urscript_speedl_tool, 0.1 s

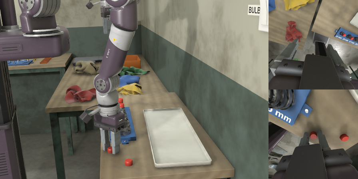R -93 458 901, 0 100 0, 78 0 -63, 33. L -133 141 1510, 0 100 1, 27 1 -96, 94. Base. Camera 473, -1 28 96, 100 4 0

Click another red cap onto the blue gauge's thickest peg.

speedl(in_tool([-0.004, -0.001, -0.001, 0.00, 0.00, 0.00]), a=5) # right
rq_move(226) # right
speedl(in_tool([0.000, 0.000, 0.000, 0.00, 0.00, 0.00]), a=5) # left
rq_move(0) # left
set_base([0.000, 0.000, 0.00])
